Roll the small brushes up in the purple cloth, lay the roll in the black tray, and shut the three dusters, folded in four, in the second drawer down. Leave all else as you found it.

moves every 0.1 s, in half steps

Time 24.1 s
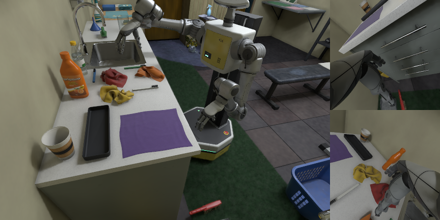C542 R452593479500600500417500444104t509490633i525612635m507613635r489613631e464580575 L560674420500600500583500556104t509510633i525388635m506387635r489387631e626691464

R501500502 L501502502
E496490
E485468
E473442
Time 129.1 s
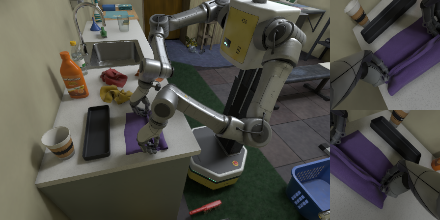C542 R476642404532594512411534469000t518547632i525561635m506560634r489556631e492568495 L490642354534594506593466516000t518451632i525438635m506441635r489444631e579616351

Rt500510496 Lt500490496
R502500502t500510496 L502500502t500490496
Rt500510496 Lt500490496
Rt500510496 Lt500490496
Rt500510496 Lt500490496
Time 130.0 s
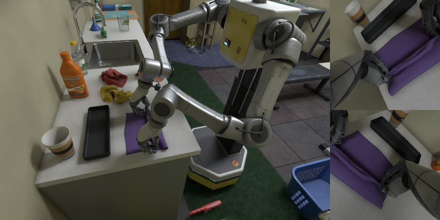C542 R476642404532594512411534469000t518547632i525561635m506560634r489556631e492568494 L490642354534594506593466516000t518451632i525438635m506441635r489444631e579616351

Rt500510496 Lt500490496
Rt500510496 Lt500490496
Rt500507497i498493498m500500499r500502500 Lt500493497i499508497m501502499r499498500
Rt498496500i499501500m501506501r500508501 Lt498505500i499500499m501495500r499491501
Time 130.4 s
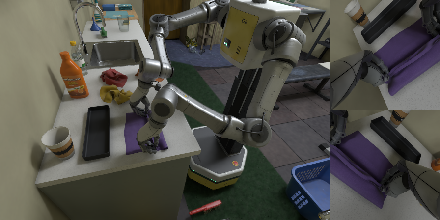C542 R476642404532594512411534469000t518547632i525561635m506560634r489557631e492568494 L490642354534594506592466516000t518451632i525438635m506440635r489443631e579616351

Rt497485501i500509500m501511501r500510500 Lt497517502i500492500m501489501r500489500
Rt497483502i500511500m500512501r500514500 Lt497520502i500490500m500488501r500486500
Rt497486502i500510501r500509499 Lt497516502i500491501m500491501
Ri500507501r500506500 Lt499507500m500496500r500494500
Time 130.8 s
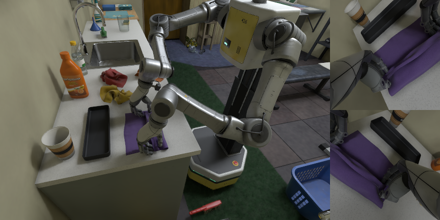C542 R476642404532594512411534469025t515530634i524569635m506572635r489572631e492568494 L490642354534594506593466516026t515471634i525429635m507428635r488428631e579616351

Rt500498500i501506501m500503501 Li500496500
Ri501506501
Ri501506501
Rm501502501 Li501497501
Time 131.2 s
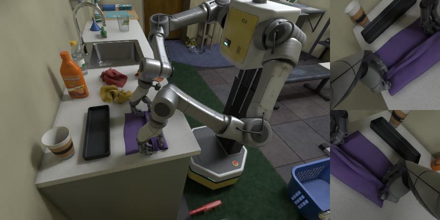C542 R476642404532594512411534469027t515529634i525571635m506573635r489573631e492568494 L490642354534594506593466516027t515471634i525428635m507428635r489427631e579616351

Ri501506501
hold
Ri500506501
Ri500506502 Li500497501
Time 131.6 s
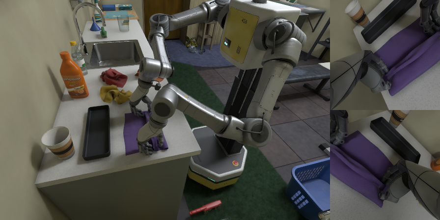C542 R476642404532594512411534469027t515529634i525572635m507573635r489573631e492568494 L490641354534594506593466516028t515471634i525428635m507427635r489427631e579616351

hold
Rt500499500i501507502r500501500 Lt500501500i500496501m500499500r500499500
R501504504500500502500t499495500i501511501m499506500r500505500 L502502502500500502500t499504500i500492500m500495500r500495500
R501500506497498506500t499492500i501516501m499510500r500508500 L502500500498502508500t499508500i500487500m500492500r500492500
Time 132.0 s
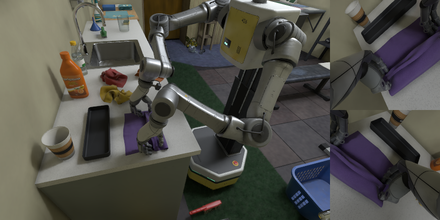C542 R476641404530595511411532469033t515526634i525574635m507576636r489576631e492568495 L490641354533594506593467516032t515474634i525426635m507425635r489424631e579616351

R501492506494496511500t498490500i500520500m499514500r500510500 L502492500497504514500t498509500i500483500m500490500r500490500
R501484504493494515500i500518500m500508500 L502482502497506518500t499507500i500484500
R504478501493494517500i500512499m500501500 L501476504498506520500i500491500
R511474498493492517500t500499500i500496500 L504474509498506520500i500503500
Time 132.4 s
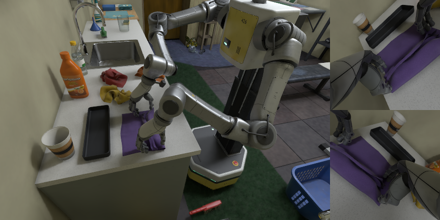C542 R476638404520598508409521463056t513518634i525595635m506586636r489584631e490566498 L489638354520598503597479513053t513482634i525409635m507416635r489416631e584618350

R515474499493492517500i500491500m500497500 L510474514499506518500i500507500
R517476497493494517500i500490500 L511476516499508518500
R517478495493494517500 L511478516499508518500i500503500
R519480496493492515500 L511480516499506518500
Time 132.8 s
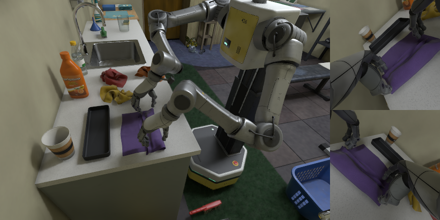C542 R478632402507600503410507458050t513518634i525584635m506584636r489584631e489564500 L491633356507600501599493508050t513482634i525416635m507416635r489416631e590620350

R517484497493492513500 L509482516499506514500
R515488499494494511500 L510486514500506512500
R508492500 L506492509
hold
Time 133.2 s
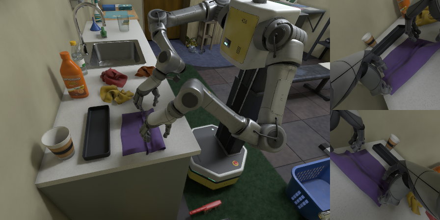C542 R480630401500600500411500455050t513518634i525584635m506584636r489584631e489564501 L492630358500600500600500505050t513482634i525416635m507416635r489416631e594622350

R502500502
hold
hold
hold
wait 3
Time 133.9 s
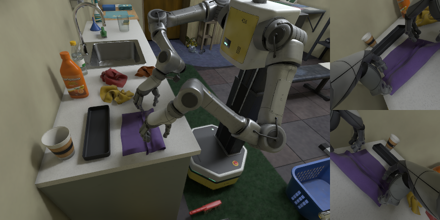C542 R480630401501600500411501455050t513518634i525584635m506584636r489584631e489564501 L492630358500600501600500505050t513482634i525416635m507416635r489416631e594622350

R500498512497498504500e496490511 L500500508500498502500t500502500i500498500m500498500r500498500
R497496524497494506500 L499500516t499504500i500496500m500496500r500496500
R495494538497490506500 L499500524498494502500m500497500
R493494546495488507500 L499498528498492502500
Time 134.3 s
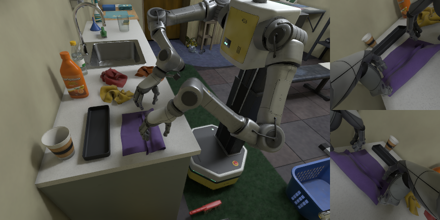C542 R479629405498600498413497451050t513518634i525584635m506584636r489584631e487563506 L491630361499600500600501507056t513485634i525413635m507413635r489412631e593623352

R491494549495488507500 L499498528499492504500
R491494549495488507500 L497498528499492504500
R491492547495488507500e491490557 L499502528499492504500
R491492549494488509500e493488560 L498500530500492502500
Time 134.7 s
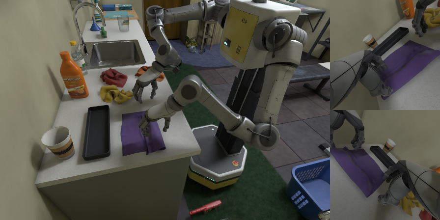C542 R477627415492600494418490444050t513518634i525584635m506584636r489584631e485563519 L490630366497600499599504513057t513486634i525412635m507413635r489412631e592625355

R489492549494488509500 L498500530500494502500
R491494549495488507500 L496500532499492504500
R489496549495488507500 L496506534499492504500
R489498549494488509500 L497508538498492502500
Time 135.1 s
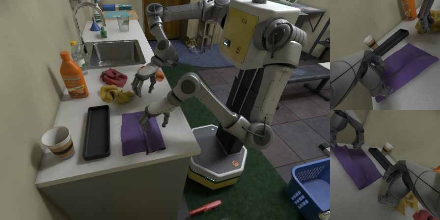C542 R474625424487598489424483438050t513518634i525584635m506584636r489584631e485563532 L489630372494600499598506518057t513486634i525412635m507413635r489412631e590628359

R487500546492488509500e506500566 L496512540498492502500
R487502544492488509500e507496560 L494516540500492502500
R489502537495490507500e507500548 L496526534500492502500
R493502527495494503500 L497532526500494502500
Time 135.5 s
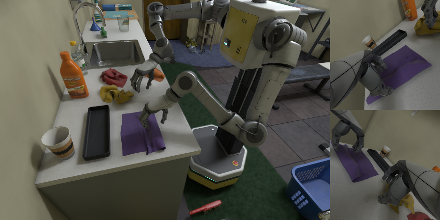C542 R471625433481597483431475433050t513518634i525584635m506583636r489584631e486563545 L488633380493600498597507524057t513486634i525412635m507413635r489412631e588631365

R495502515 L499538514
R498500508 L500542508
L502538502
L502528500
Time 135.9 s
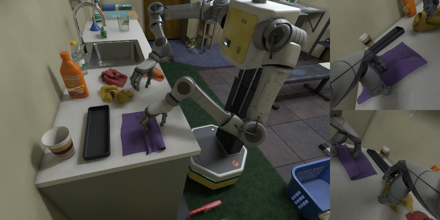C542 R470625435482596481431474432050t513518634i525584635m506583636r489584631e487564548 L488641382493600498596507525057t513486634i525412635m507413635r489412631e591634368

L502516500
hold
hold
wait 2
R500502498
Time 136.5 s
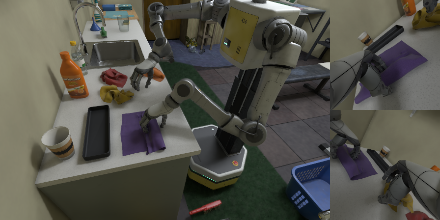C542 R470625435482597481431474432050t513518634i525584635m506583636r489584631e487564548 L488643382493600498596507525057t513486634i525412635m507413635r489412631e591635368

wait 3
Lt500499500
Lt501495500i500504500m500504500r500504500
Lt501494500i500505500m500505500r500505500
Li500505500m500505500r500505500
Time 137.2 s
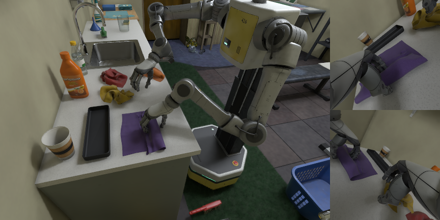C542 R470625435482597481431474432050t513518634i525584635m506583636r489584631e487564548 L488643382493600498596507525052t513484634i525415635m507416635r489415631e592635368

Lt501496500i500505500m500505500r500505500
Lt501496500i500505500m500505500r500505500
Li500505500m500505500r500505500
Lt501496500i500504500m500505500r500505500
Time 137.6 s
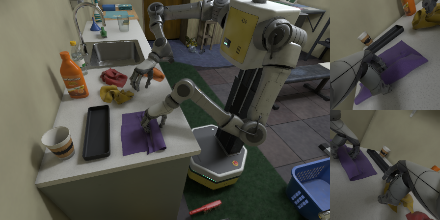C542 R470625435482597481431474432050t513518634i525584635m506583636r489584631e487564548 L488643382493600498596507525043t514480634i525422635m507421635r489421631e592635368

Lt501496500i500504500m500505500r500505500
Lt501496500i500504500m500505500r500505500
Lt501496500i500504500m500506500r500505500
Lt501495500i500504500m500506500r500505500
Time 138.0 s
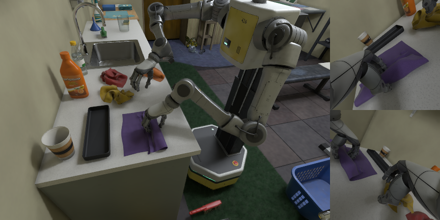C542 R470625435482597481431474432050t513518634i525584635m506583636r489584631e487564548 L488643382493600498596507525036t514478634i525427635m507426636r489427632e592635368

Li500504500m500506499r500506500
Lt500499500i500505500m500508499r500506500
Li500505500m500503499r500506500
Li500506500r500501499
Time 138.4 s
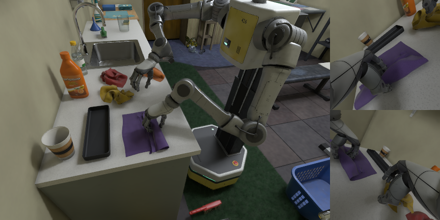C542 R470625435482597481431474432050t513518634i525584635m506583636r489584631e487564548 L487642382493600498596507525035t513481634i525430636m507430637r489432632e591635368

Li500506500
Li500508499
Li500509499
Lt501494499i499506498m500502499r500499500
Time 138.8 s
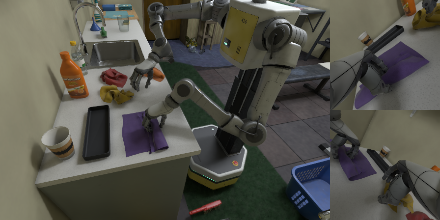C542 R470625435482597481431474432050t513518634i525584635m506583636r489584631e487564548 L488642382493600498596507525034t513482634i526433637m507430636r489431631e591635368

Lt501489499i499507498m500503499
Lt502484498i498508497m500504499r500501500
Lt502482498i498509497m499504499r500501500
Lt502483497
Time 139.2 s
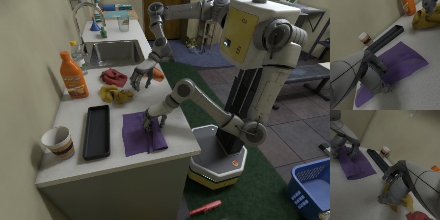C542 R470625435482597481431474432050t513518634i525584635m506583636r489584631e487564548 L488642382493600498596507525032t513481635i525434636m507431636r489430631e592635368

Lt502483497i499510497m500504498r500501500
Lt502483497
Lt502483497
Lt502483497
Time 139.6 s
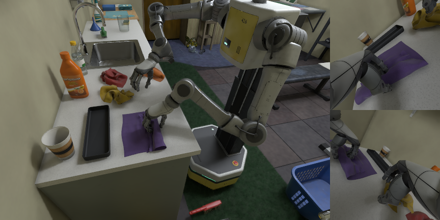C542 R470625435482597481431474432050t513518634i525584635m506583636r489584631e487564548 L488643382493600498596507525031t513480634i526435636m507431635r489430631e592635368

Lt502483497
Lt502483497m499505499
Lt501484497r500502499
Lt501484497
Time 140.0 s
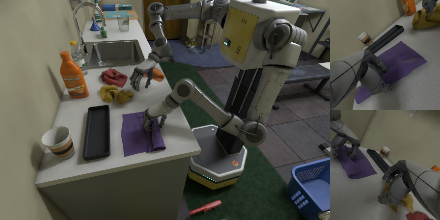C542 R470625435482597481431474432050t513518634i525584635m506583636r489584631e487564548 L488643382493600498596507525029t514479634i526436636m506431636r489430631e592635368

Lt502484497
Lt501485497
Lt501490498i499507498m500503499
Lt500491499
